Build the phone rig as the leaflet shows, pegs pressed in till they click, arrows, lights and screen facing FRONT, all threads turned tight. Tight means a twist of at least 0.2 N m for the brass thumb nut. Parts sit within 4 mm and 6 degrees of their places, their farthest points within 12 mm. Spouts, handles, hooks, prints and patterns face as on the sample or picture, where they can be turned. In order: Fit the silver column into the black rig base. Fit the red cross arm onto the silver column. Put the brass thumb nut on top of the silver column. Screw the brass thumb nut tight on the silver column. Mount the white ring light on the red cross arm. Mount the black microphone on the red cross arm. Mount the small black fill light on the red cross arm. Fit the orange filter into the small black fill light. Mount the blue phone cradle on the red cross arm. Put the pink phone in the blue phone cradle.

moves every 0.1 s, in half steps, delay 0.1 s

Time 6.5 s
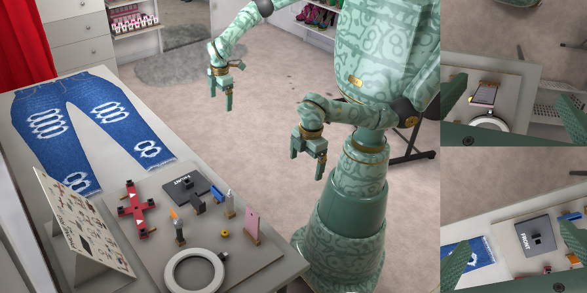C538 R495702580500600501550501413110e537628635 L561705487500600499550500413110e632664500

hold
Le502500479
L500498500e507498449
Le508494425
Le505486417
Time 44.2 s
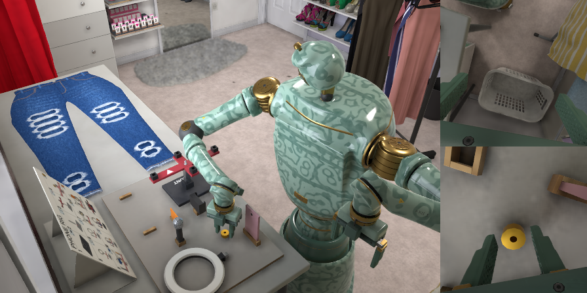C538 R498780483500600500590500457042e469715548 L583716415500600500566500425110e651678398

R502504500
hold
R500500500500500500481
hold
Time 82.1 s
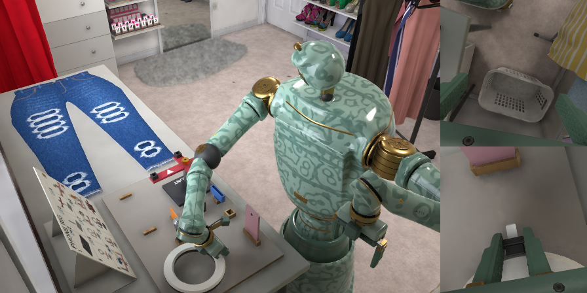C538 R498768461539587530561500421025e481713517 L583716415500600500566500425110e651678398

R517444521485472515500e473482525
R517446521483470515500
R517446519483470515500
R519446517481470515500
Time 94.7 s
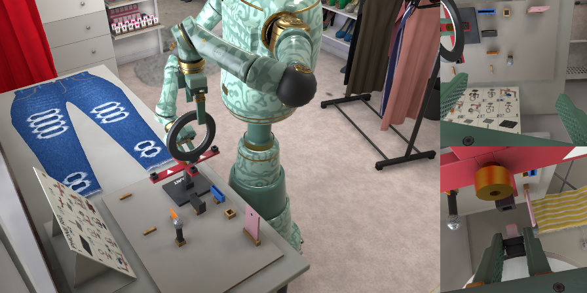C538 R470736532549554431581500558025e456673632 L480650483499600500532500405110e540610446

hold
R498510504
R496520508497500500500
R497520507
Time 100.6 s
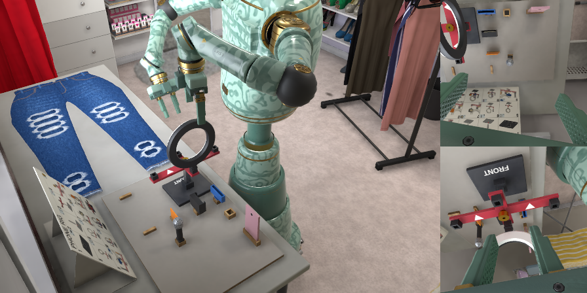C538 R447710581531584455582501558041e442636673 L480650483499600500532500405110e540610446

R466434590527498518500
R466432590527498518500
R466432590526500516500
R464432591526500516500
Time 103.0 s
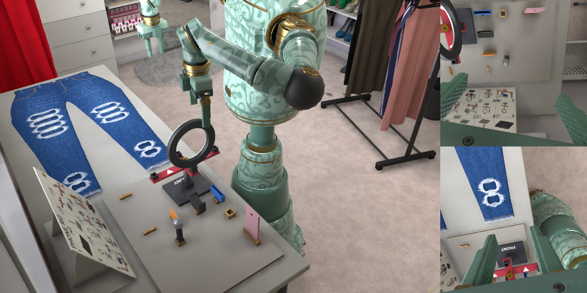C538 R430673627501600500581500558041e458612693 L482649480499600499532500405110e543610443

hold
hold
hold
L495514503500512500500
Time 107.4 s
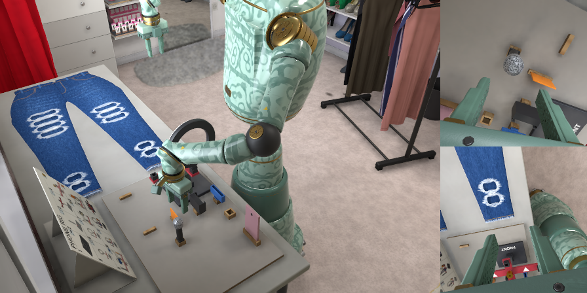C538 R431673626500600500581500558041e458612693 L459740478500600500436500576059e523658461

L497550500498516501500
L500532500
L500510500
hold
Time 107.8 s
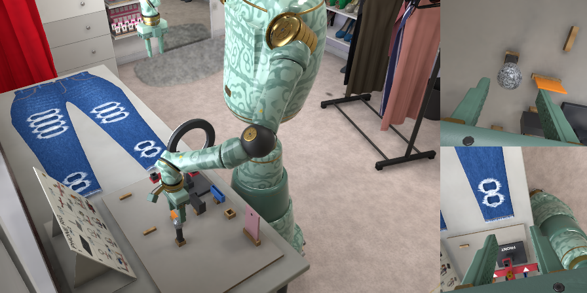C538 R431673626501600500581500558041e458612693 L458748478500600500444501583059e522661464

hold
L501504492501500502500
L503512483
L504524488
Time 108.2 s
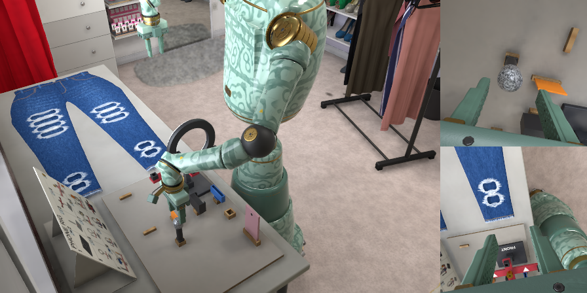C538 R431673626501600500581500558041e458612693 L459749476500600500444500583059e522661464

L500534497
L500538500
L500536500
L500530500
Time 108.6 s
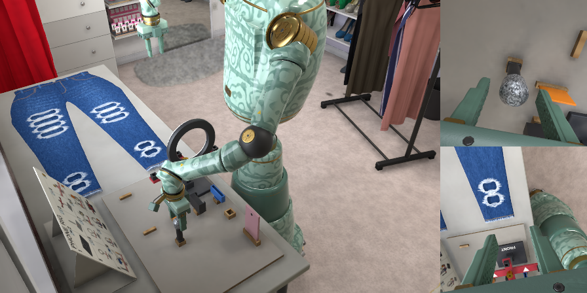C538 R431673626501600500581500558041e458612693 L459758476500600500444500583059e521665468

L500524500
hold
hold
L500500500
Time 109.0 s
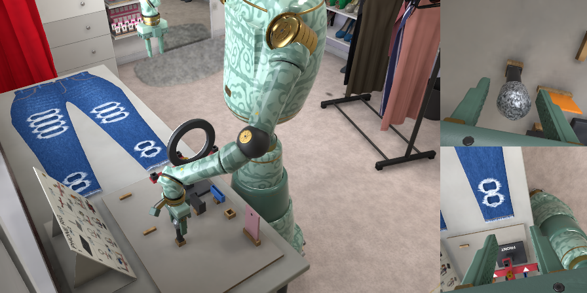C538 R431673626501600500581500558041e458612693 L459760476500600500444500583059e520666470

L500500500500500503460
L501500502500500503460
L502498499500500500460
L502498499500500500490
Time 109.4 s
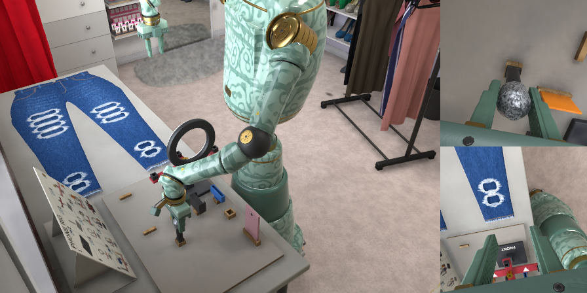C538 R431673626501600500581500558041e458612693 L459760476499600500444499583034e520666469

L500498500500500500490
L501500502500500500490
hold
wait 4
L500470500
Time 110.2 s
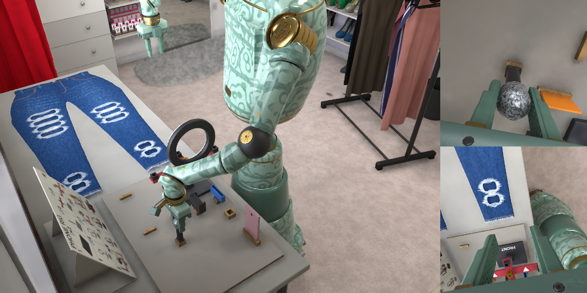C538 R431673626501600500581500558041e458612693 L459760476498600500444499583033e520666469

L500442500500498500500
L500426497502496499500
L500424500500492497500
L496412505499482498500
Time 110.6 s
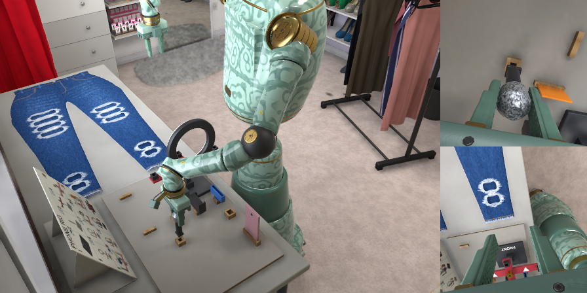C538 R431673626501600500581500558041e458612693 L459746476499600500441499581033e524660462

L490402514500472500500
L476418539502468499500
L460442565500466497500
L448460583499468498500
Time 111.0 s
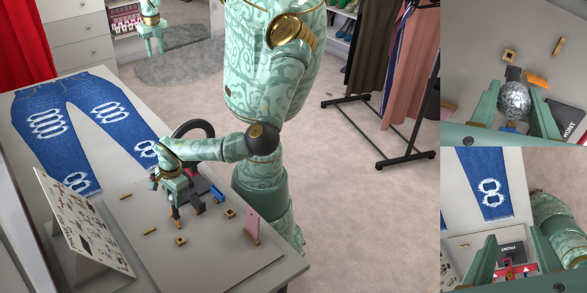C538 R431673626500600500581500558041e458612693 L454730484499600500425499566033e520655460

L443468589500470500500e432498538
L444474591500470500500
L447474588500470500500
L447474588500470500500
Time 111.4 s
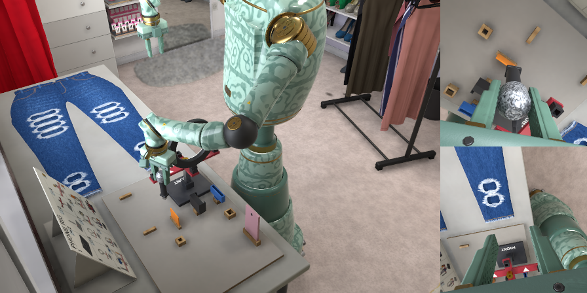C538 R431673626501600500581500558041e458612693 L443724500500600499413500550033e505655470

L446474590501470502500
L447474591501468502500
L453474589500468500500
L468476591500466500500
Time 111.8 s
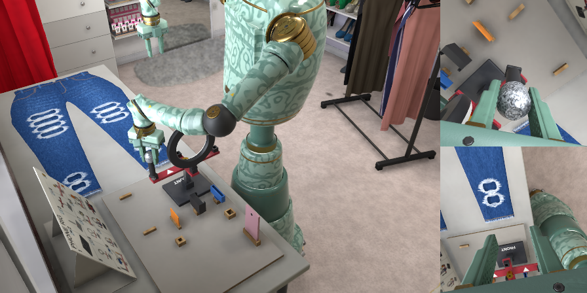C538 R431673626501600500581500558041e458612693 L432719520500600500404500528033e492653485

L490478590500464500500
L520480584500464500500
L546486573500464500500
L571492560500464500500
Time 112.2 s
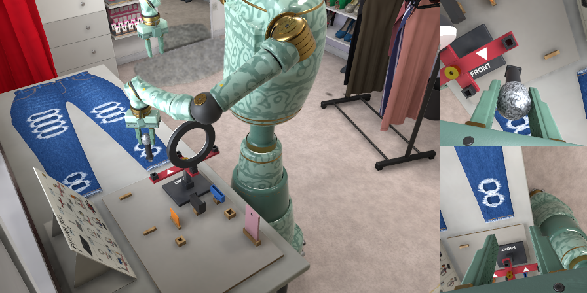C538 R431673626501600500581500558041e458612693 L433714540499600499400499498033e487653492

L589496550502466499500
L597498544502468499500
L600498542500470497500
L601500539500470497500
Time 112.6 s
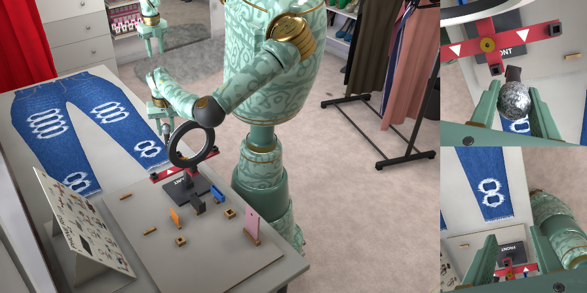C538 R431673626501600500581500558041e458612693 L450714549499600500403499477033e491655489

L604500540500470497500
L604500540499470498500
L601500539499470498500e504514512
L594502537500472497500e504518517
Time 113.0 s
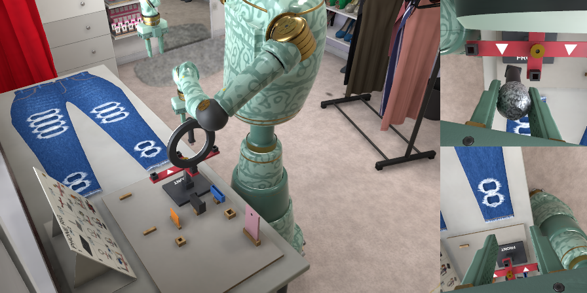C538 R431673626501600500581500558041e458612693 L475714559499600500412499453033e492657489

L575502530502478499500e503514518
L541502517500488500500e501508512
hold
hold
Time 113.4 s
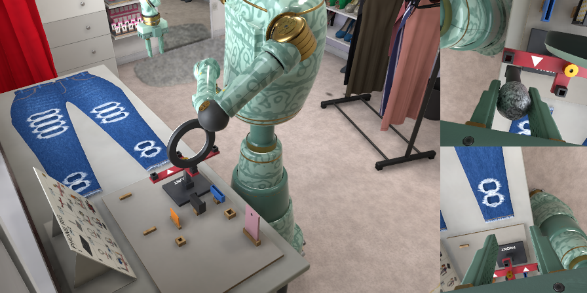C538 R431673626501600500581500558041e458612693 L485714564499600500417499445033e492659492

hold
L500498500500498500500
L499498498 B499501498
L495498496500498500500 B497502494
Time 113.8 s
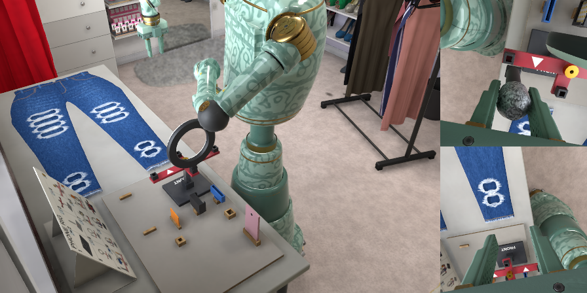C538 R431673626501600500581500558041e458612693 L485714563500600500417500444033e492659491

L491500491500496500500 B495502490
L490500490500494500500 B493503486
L487498489500492500500 B491504483
L484498489500492500500 B490505480
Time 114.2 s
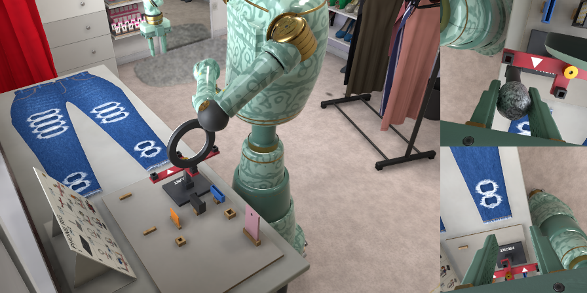C538 R436673630501600500584500555041e466612695 L484714563500600500417500444033e492658491

L485500487500492500500 B490505479
L483500485500492500500 B490506479
L483498485500492500500 B490505480
L485498489500492500500 B491505482
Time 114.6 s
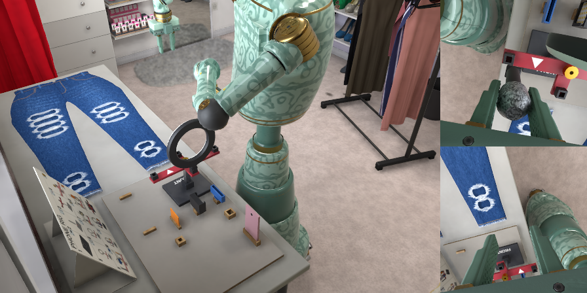C538 R443673635501600500587500550041e478612699 L484715563500600500417500444033e492657491

L488498492500492500500 B493504484
L488500492 B494503487
L492500494500496500500 B496502492
L497500497 B498501496
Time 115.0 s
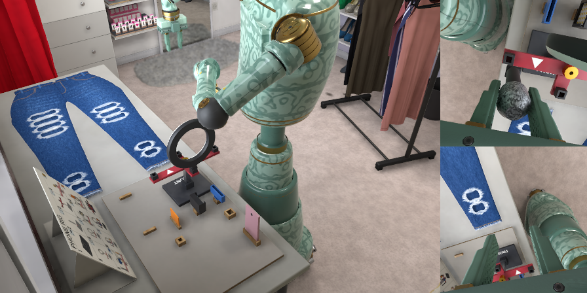C538 R450673638500600500589500546041e486612700 L485715563500600500417500444033e492656491

hold
hold
L513510505500498500500
L524522508500496500500
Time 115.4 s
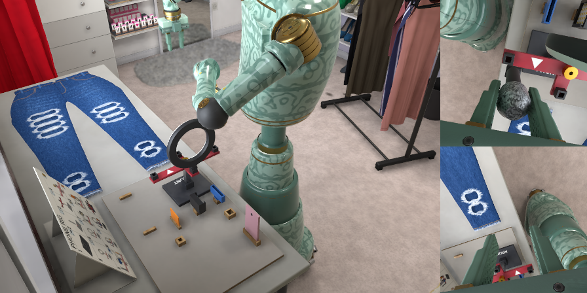C538 R450673639501600500589500546041e486612701 L485715563500600500418500443033e492657491

L521524505
L510518502
L500510500
hold
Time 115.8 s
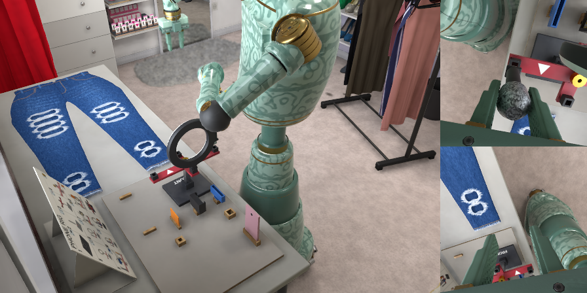C538 R450673639500600500589500546041e486612701 L488719564500600500419500442033e493660492

hold
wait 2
L503506497499500501500
L503514497497500503500
L503520497
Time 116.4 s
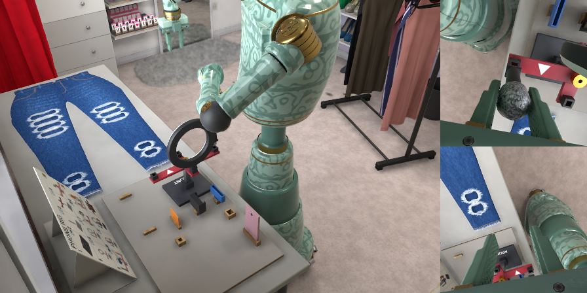C538 R450673639501600500589500546041e486612701 L488721564500600499419499442033e494661492

L503520500
L500512500
L501504501
hold
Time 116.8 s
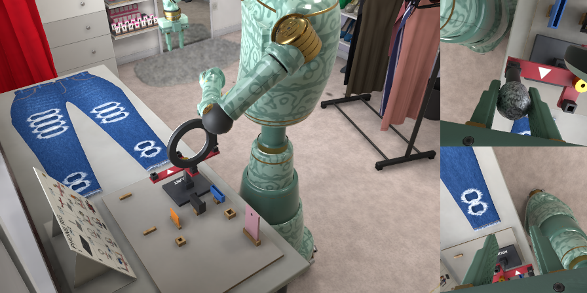C538 R450673639501600500589500546041e486612701 L488724564499600499419498442033e495662493

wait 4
L503498500
hold
hold
L501506501
L501512501
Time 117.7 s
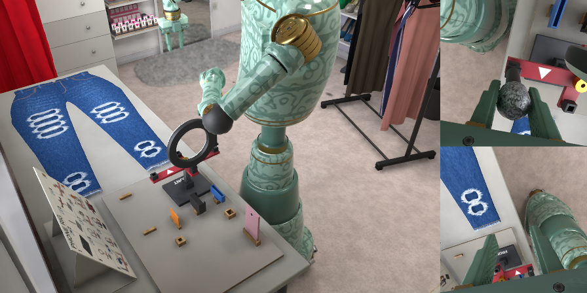C538 R450673639501600500589500546041e486612701 L488724564498600499419498442033e495662493

L503516500
L503516500
L503516500
L503518500
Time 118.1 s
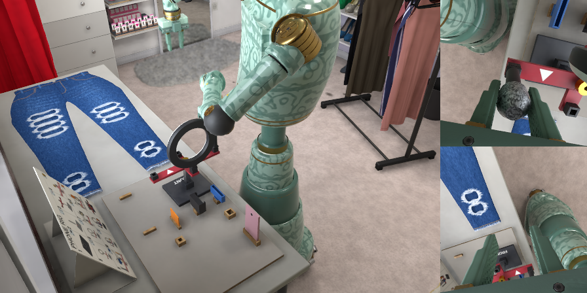C538 R450673639500600500589500546041e486612701 L488727564498600498419498442033e496664493

L503520500
hold
hold
L503506500
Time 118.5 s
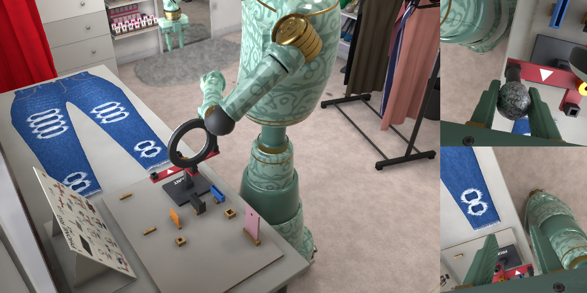C538 R450673639500600500589500546041e486612701 L488727564498600498419498442033e496664493

L503496500
L504494502
L504494502
hold
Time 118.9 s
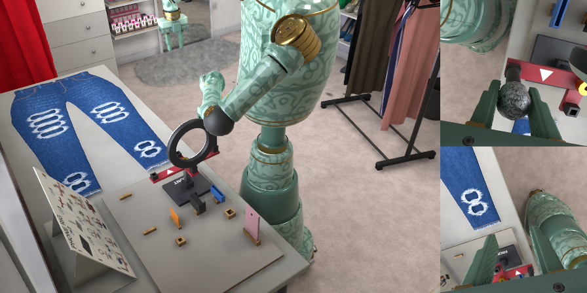C538 R450673639501600500589500546041e486612701 L488727564498600499419498442033e496664493

hold
L504496502
L504498502500500500516
hold
hold
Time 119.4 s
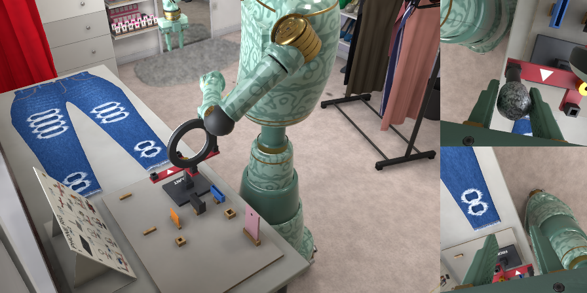C538 R450673639501600500589500546041e486612701 L488727564498600499419498442049e496664493

hold
hold
hold
hold
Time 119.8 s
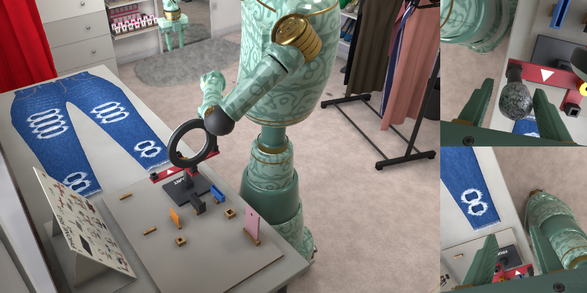C538 R450673639501600500589500546041e486612701 L488727564499600499419498442049e496664493

L500466500
L500432500
L503414494
L512416486e472452485
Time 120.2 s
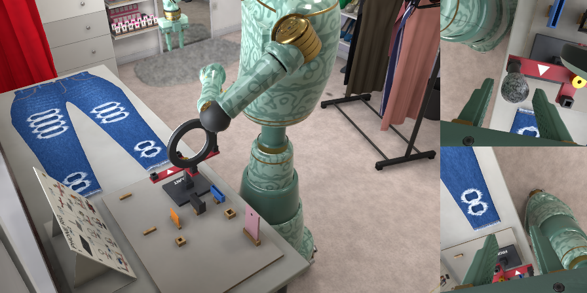C538 R450673639501600500589500546041e486612701 L489715564498600499419498442049e491657492

L531424466500500500500e487454466
L550438442e503460445
L556468422501500501500
L552504412
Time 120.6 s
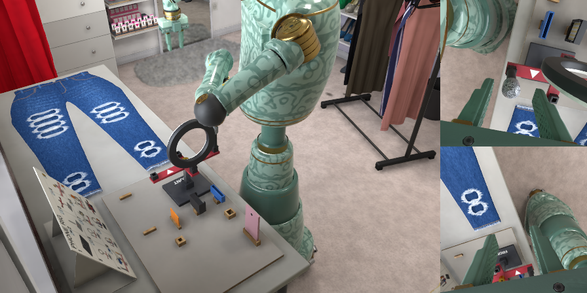C538 R450673639501600500589500546041e486612701 L497703553497600500418498442049e493649480

L539538413501500499500
L528562419501502499497
L514574421
L495574422501500501500
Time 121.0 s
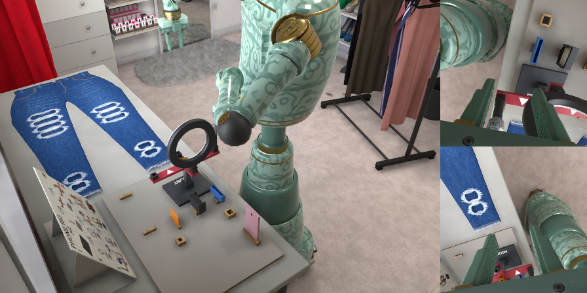C538 R450673639501600500589500546041e486612701 L503716533498600501418499443046e512653462

L468566428
L444560435503500503500
L429560446504502502500
L428566455
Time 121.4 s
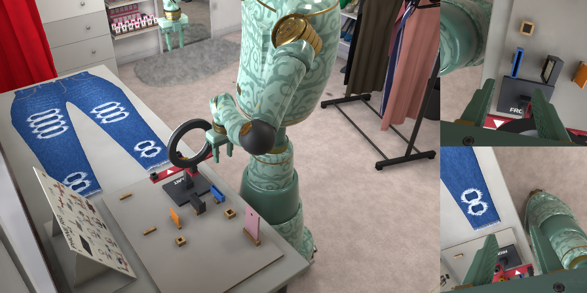C538 R450673639500600500589500546041e486612701 L491730520497600504418500443046e522652455

L429574463503500503500
L433580470503500503500
L437582474
L441580478501500501500
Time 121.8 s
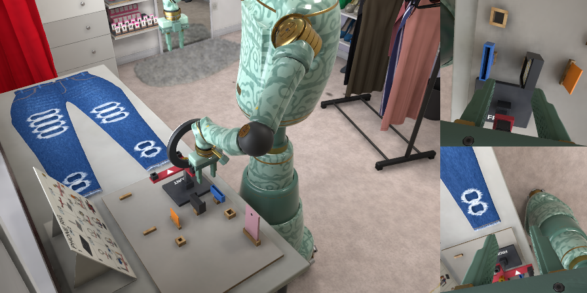C538 R450673639500600500589500546041e486612701 L477748513497600505418500443046e519657460

L459572486
L479558495501500501500
L491532503
hold
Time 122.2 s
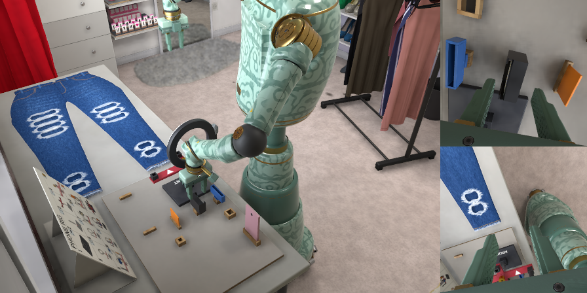C538 R450673639500600500589500546041e486612701 L472758511497600506418500443046e517662466

L500500500
L500500500
L500502500
L500516500501502501500
L500534500500502503500
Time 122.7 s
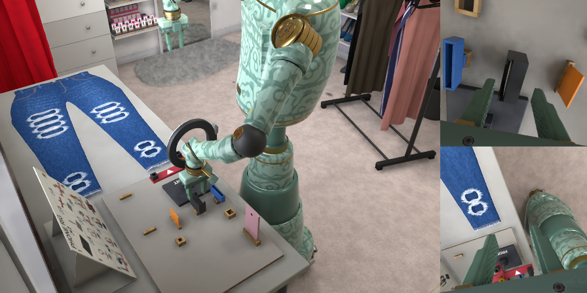C538 R450673639501600500589500546041e486612701 L472760511496600506417500444046e517663467

L499544501
L498548504
L497540503
L500528503
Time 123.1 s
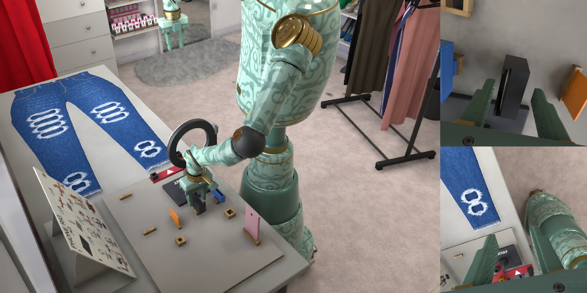C538 R450673639501600500589500546041e486612701 L472768512495600506417499444046e516668472

L500512500
hold
hold
L501498501500500500460
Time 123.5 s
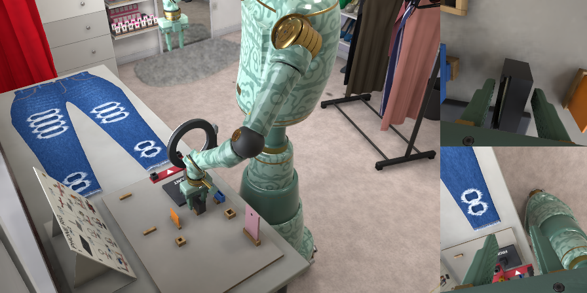C538 R450673639500600500589500546041e486612701 L472771512495600506417499444046e516669473

L501498501500500500460
L500500500500500500475
hold
hold
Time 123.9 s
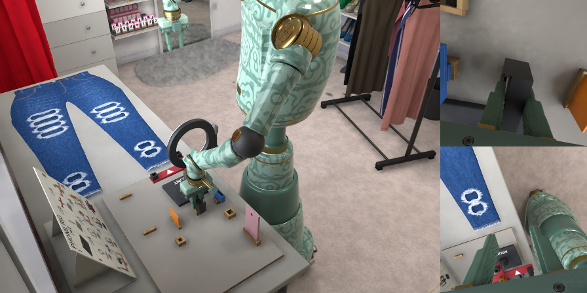C538 R450673639501600500589500546041e486612701 L472771512495600506417499444021e516669473

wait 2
L500472500
L499442499500498500500
L496428493500492500500
L495426486500486500500
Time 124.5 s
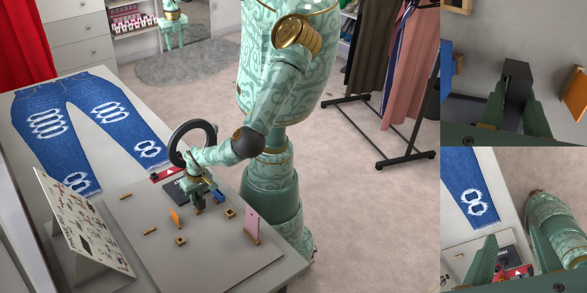C538 R450673639501600500589500546041e486612701 L471761511495600506419499442021e517664468

L489426474500476500500
L485428467501466499500e503458462
L483430464501462499500
L484432463499462499500
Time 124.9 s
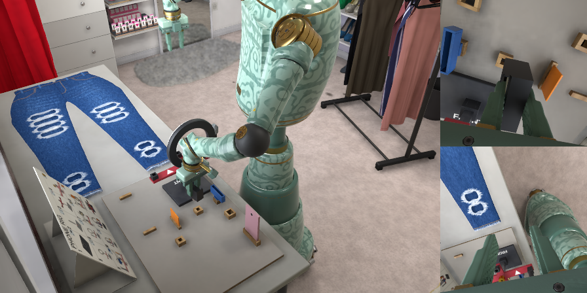C538 R450673639501600500589500546041e486612701 L469747506494600505431499428021e519656459

L481434466499464499500
L477436470500464500500
L471440478500464500500
L465442486500462500500
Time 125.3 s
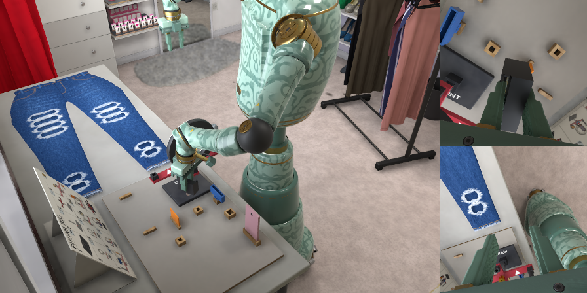C538 R450673639501600500589500546041e486612701 L464733499493600503453499411021e519649455

L459446495500462500500
L453452503500462500500
L447456511500462500500
L444462517500464500500
